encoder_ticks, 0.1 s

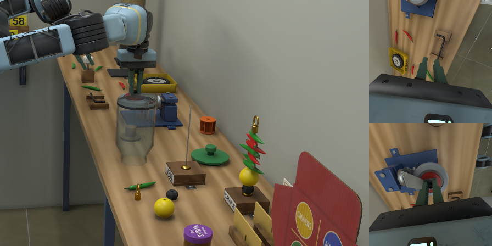R joints 138 4 -104 65 -70 85 145, 587 4 99, 0 1 -100, -100 -7 0, 12. L joints 136 48 -88 135 -105 91 -4, 464 177 134, 49 0 -87, -87 0 -49, 17. Torso joints 324. Base. Camera 189 -1761 643, 29 90 -33, 96 -28 8
3621,2092,870,2786,1248,3015,3693,12,3594,2599,1051,3579,858,3078,2003,17,324,0,0,2048

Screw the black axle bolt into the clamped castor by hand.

3621,2091,871,2787,1248,3015,3689,27,3594,2600,1051,3579,858,3078,2003,17,324,0,0,2048
